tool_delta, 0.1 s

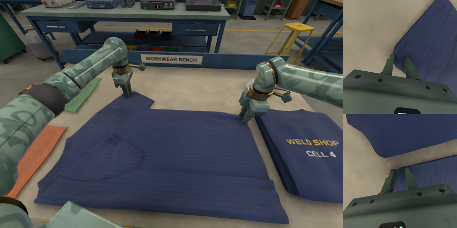R 298 436 364, 0 100 0, -7 0 -100, 28. L -210 436 521, -2 100 1, -7 1 -100, 28. Base. Head 19 49. Camera 1270, 0 75 66, 100 0 0

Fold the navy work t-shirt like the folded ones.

R500501503500500500494 L499501505499500500494
